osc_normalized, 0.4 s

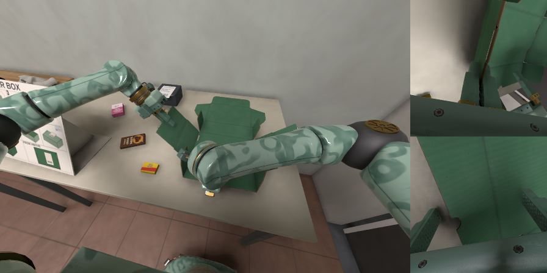R 420 30 46, 41 -1 -91, 91 0 41, 110. L 546 224 114, 0 -61 -80, 0 -80 61, 2. Base. Head 12 48. Camera 199 17 466, 65 14 -74, 21 -98 0

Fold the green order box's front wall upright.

[0.092, 0.000, 0.051, 0.000, -0.005, 0.002, -0.92, 0.000, 0.000, 0.000, 0.000, 0.000, 0.000, 0.98, 0.000, 0.000, 0.000, 0.000, 0.000]
